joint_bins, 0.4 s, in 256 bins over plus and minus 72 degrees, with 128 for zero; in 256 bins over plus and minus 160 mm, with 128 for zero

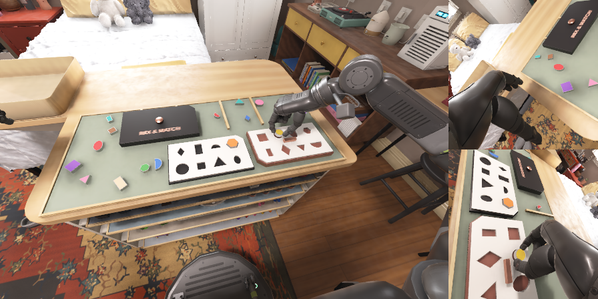R joints 68 71 -46 112 98 -71 -20, 457 -272 47, -1 0 -100, 55 83 0, 10, tips 15 30 124, 15 64 125, 7 45 63, -10 42 56, -22 42 51. L joints 103 84 -71 103 99 -75 -4, 469 409 144, 0 0 -100, -90 43 0, 96, tips 15 12 123, 21 -106 124, 4 -106 125, -13 -107 122, -28 -104 102. Torso joints 183. Base. Camera 152 -18 416, 58 -16 -80, -22 -98 4

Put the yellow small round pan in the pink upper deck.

127 128 128 128 128 129 128 0 128 125 129 128 132 129 128 128 128 128 128 128 128 128 128 128 128 128 128 128 128 128 255 128 128 128 128 128 128 128 128 128 128 128 128 128 128 128 128 128 128 128
